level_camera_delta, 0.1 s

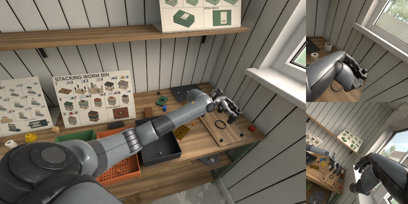R 538 173 -33, -10 82 56, -13 -57 81, 44, tips 16 16 123, 26 76 124, 6 77 125, -13 40 66. L 402 450 426, 75 45 -49, -50 -10 -86, 23, tips 16 -24 123, 25 -63 125, 6 -62 124, -13 -42 57. Base. Head 30 42. Camera 618, 0 67 74, 100 0 0

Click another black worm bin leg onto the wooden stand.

R500500500500500500501t500499500i500501500m500501499r500501499 L552507479500502488485t504470491i499518494m500512495r500501500 B500500500
